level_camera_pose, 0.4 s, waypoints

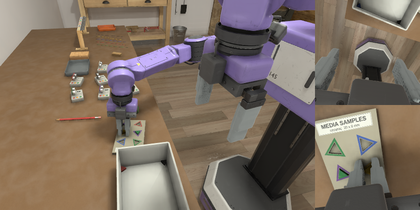R -108 493 484, -2 99 -14, -100 -1 1, 15. L 114 221 263, 0 100 0, -35 0 94, 94. Camera 520, 1 61 79, 100 -2 0
R473623371498599486400499501015 L529555316500600500465500594094

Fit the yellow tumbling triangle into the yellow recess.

R473623371498599486400498500025
